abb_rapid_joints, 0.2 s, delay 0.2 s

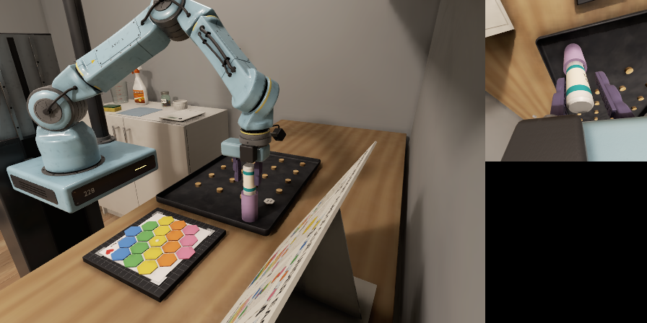R joints -35 53 -45 91 27 64 48, 622 86 893, 1 0 -100, -100 -1 -1, 40. Torso joints 517. Base. Camera 883 -437 1184, -45 80 -39, 88 48 -2
MoveAbsJ [-35.4,53.3,-44.8,90.7,26.7,64.0,47.8], vmax, fine, tool0;
g_MoveTo 40.3;
Set_torso [517.0];
Set_base [0.0,0.0,0.0];

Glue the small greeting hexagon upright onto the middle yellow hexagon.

MoveAbsJ [-36.4,48.9,-46.9,88.7,20.4,70.3,48.8], vmax, fine, tool0;
g_MoveTo 34.3;
Set_base [0.0,-0.1,0.0];
